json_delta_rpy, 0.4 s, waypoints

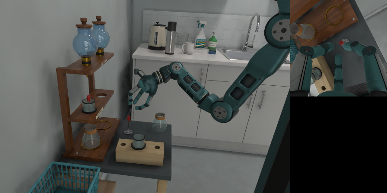R 546 -215 163, 53 -5 -85, -78 -43 -46, 27, tips 0 -22 152, 19 11 152, -19 11 152. Camera 493 678 588, 0 -92 -40, -100 -3 5

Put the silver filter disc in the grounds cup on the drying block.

{"arm": {"position": {"x": 24.1, "y": -1.1, "z": -49.2}, "rotation": {"roll": 1.4, "pitch": 15.4, "yaw": 0.2}, "thumb": {"thumb_x": 0.0, "thumb_y": 0.4, "thumb_z": 0.1}, "index": {"index_x": 0.5, "index_y": -0.1, "index_z": 0.1}, "middle": {"middle_x": -0.4, "middle_y": -0.2, "middle_z": 0.1}}}
